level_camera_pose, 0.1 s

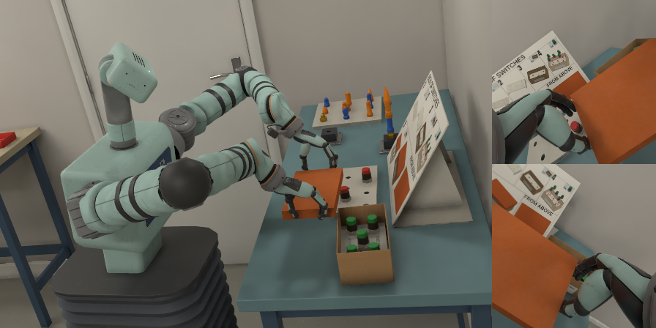R 10 686 1243, 7 98 19, 95 0 -32, 46, tips 10 11 104, 16 69 105, 4 70 105. L 60 686 1465, -3 98 -20, -99 0 16, 50, tips 13 -8 105, 18 -71 105, 4 -70 105. Base. Camera 823, -8 39 92, 98 19 0
R502672561507598519595500468046t500500500i500500500m500500500 L515672616497598480401500516050t500500500i500500500m500500500 B500500500

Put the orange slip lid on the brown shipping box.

R502672561507598520595500469048t502498501i502499500 L515671615497598480401500515050t508499500i501500500
